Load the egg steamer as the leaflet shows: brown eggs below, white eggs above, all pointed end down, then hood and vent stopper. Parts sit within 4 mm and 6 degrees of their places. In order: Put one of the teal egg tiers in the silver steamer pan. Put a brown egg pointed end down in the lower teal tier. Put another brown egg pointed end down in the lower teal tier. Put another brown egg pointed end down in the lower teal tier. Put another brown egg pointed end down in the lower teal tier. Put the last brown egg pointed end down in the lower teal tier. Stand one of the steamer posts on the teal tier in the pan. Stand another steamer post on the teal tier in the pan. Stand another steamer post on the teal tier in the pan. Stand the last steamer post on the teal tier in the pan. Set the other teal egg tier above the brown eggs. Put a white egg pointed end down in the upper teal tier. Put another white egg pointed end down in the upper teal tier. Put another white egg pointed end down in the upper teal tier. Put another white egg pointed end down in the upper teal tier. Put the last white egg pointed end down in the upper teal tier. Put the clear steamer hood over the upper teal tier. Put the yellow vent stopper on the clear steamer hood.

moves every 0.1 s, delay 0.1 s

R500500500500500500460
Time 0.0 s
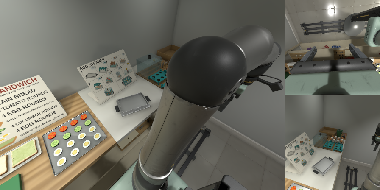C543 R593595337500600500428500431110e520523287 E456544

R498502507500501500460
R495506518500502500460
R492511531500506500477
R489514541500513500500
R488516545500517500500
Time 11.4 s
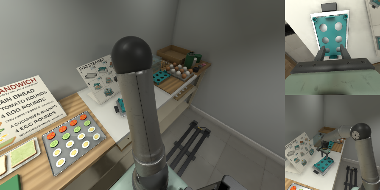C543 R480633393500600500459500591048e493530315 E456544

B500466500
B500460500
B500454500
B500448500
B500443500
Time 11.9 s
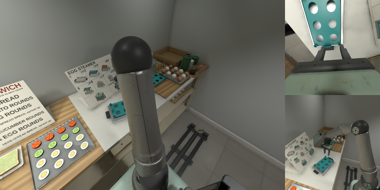C543 R480633393500600500459500591048e494530317 E456544

B500439500
B500435500
B500433500
B500432500
B500431500
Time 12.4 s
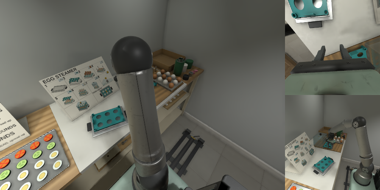C543 R480633393500600500459500591048e494530317 E456544

B500430500
B500431500
B500434500
B500436500
B500440500
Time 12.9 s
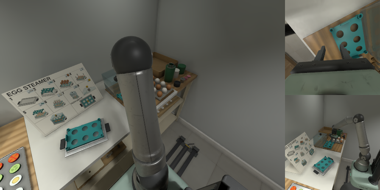C543 R480633393500600500459500591048e494530317 E456544

B500444500
B499448500
B499454500
B501460500
B501467500
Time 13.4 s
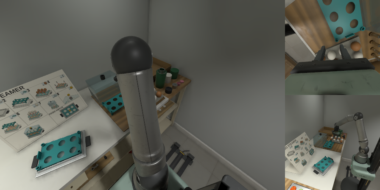C543 R480633393500600500459500591048e493530316 E456544

B499474500
B499482500
B500490500
hold
hold
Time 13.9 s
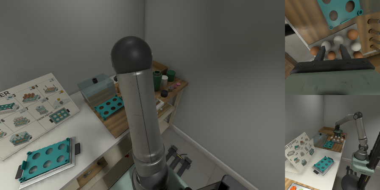C543 R480633393500600500459500591048e491530314 E456544

hold
hold
hold
E512502
E538505
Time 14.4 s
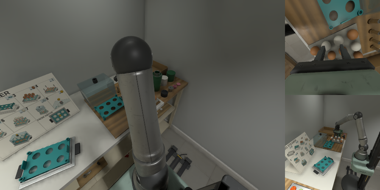C543 R481633393500600500460500592048e492530314 E457544

E572510
E601514
E617516
E614515
E594512
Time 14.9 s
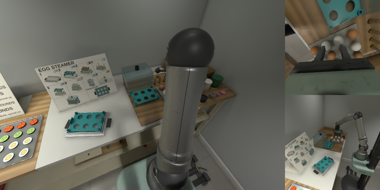C547 R562632381500600500510500600048e534529307 E486548

E559508
hold
hold
hold
hold
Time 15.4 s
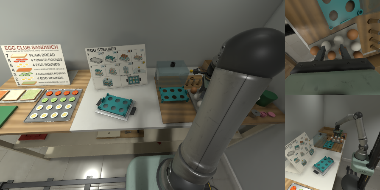C549 R591631365500600500530500595048e548528299 E498549

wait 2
R500500508500497500503
R500500518500493500500
R501501527500489500500
R501501532500486500500
R501504534500484500500
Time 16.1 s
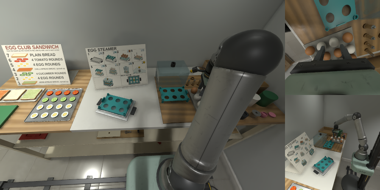C549 R592631374500600500517500599051e550532306 E498549

R501507532500485500500
R501511524500489500500
R500512514500494500500
R500508506501497500500
hold
